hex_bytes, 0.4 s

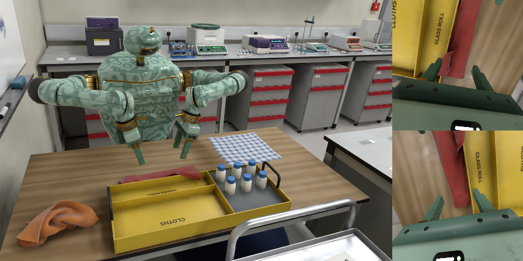R -174 539 873, 24 97 10, 35 1 -94, 70. L -34 539 921, -25 97 -9, -37 -1 93, 70. Base. Camera 1462, 2 44 90, 100 -5 0

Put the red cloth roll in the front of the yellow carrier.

82875F9AF80B7FB7D86B471B8DA9608128027DB69F800800800
